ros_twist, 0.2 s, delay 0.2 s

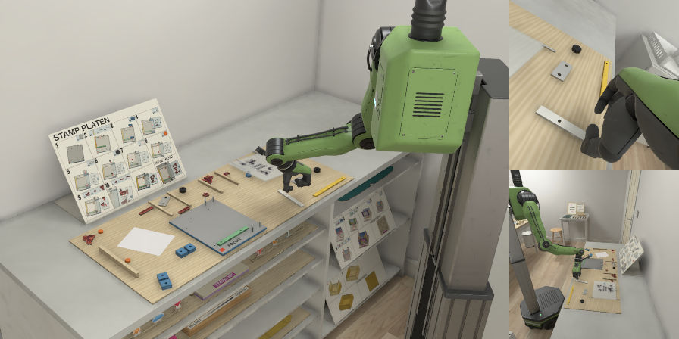R 278 -489 49, 0 -6 -100, -74 -67 4, 10, tips 18 29 106, 18 65 108, 6 43 74, -10 41 66. Base. Camera 338 1202 1067, 4 -87 -49, -100 -5 2

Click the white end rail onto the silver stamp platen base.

twist: {linear: {x: 0.014, y: -0.003, z: -0.074}, angular: {x: 0.12, y: 0.00, z: -0.04}}
gripper: {position: 0.009}
thumb: {thumb_x: 0.000, thumb_y: 0.000, thumb_z: 0.000}
index: {index_x: 0.000, index_y: 0.000, index_z: 0.000}
middle: {middle_x: 0.000, middle_y: 0.000, middle_z: 0.000}
ring: {ring_x: 0.000, ring_y: 0.000, ring_z: 0.000}
cmd_vel: {linear: {x: 0.000, y: 0.000}, angular: {z: 0.00}}
